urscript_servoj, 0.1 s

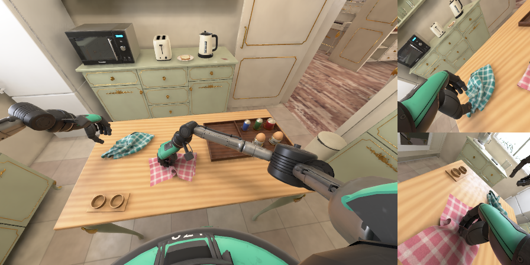R joints 48 18 -69 80 75 -59 -45, 413 77 14, 0 0 -100, -6 100 0, 0, tips 16 43 122, 20 58 124, 4 58 124, -13 55 122, -28 57 109. L joints 53 76 -60 108 66 -50 23, 493 320 154, -1 -1 -100, -97 22 0, 30, tips 15 -25 124, 21 -69 126, 4 -69 125, -13 -70 122, -28 -72 109. Torso joints 368. Base. Head -8 46. Camera 89 -11 565, 67 -10 -74, -14 -99 0
servoj([0.8454, 0.3092, -1.2110, 1.3998, 1.3063, -1.0376, -0.7916]) # right
rq_move(255) # right
set_thumb([0.016, 0.043, 0.122]) # right
set_index([0.020, 0.058, 0.124]) # right
set_middle([0.004, 0.058, 0.124]) # right
set_ring([-0.013, 0.055, 0.122]) # right
set_little([-0.028, 0.057, 0.109]) # right
servoj([0.9175, 1.3311, -1.0545, 1.8895, 1.1583, -0.8703, 0.3961]) # left
rq_move(177) # left
set_thumb([0.015, -0.025, 0.124]) # left
set_index([0.021, -0.069, 0.126]) # left
set_middle([0.004, -0.069, 0.125]) # left
set_ring([-0.013, -0.070, 0.122]) # left
set_little([-0.028, -0.072, 0.109]) # left
set_torso([0.368])
set_base([0.000, 0.000, 0.0000])
set_head([-0.1397, 0.8041])

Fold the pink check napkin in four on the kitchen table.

servoj([0.8592, 0.3224, -1.2042, 1.4366, 1.3027, -1.0608, -0.7608]) # right
set_thumb([0.017, 0.054, 0.118]) # right
set_index([0.020, 0.048, 0.121]) # right
set_middle([0.004, 0.056, 0.123]) # right
servoj([0.9176, 1.3320, -1.0542, 1.8913, 1.1579, -0.8707, 0.3973]) # left
set_thumb([0.015, -0.024, 0.124]) # left
set_middle([0.004, -0.070, 0.125]) # left
set_ring([-0.013, -0.069, 0.122]) # left
set_base([0.000, 0.000, -0.0001])
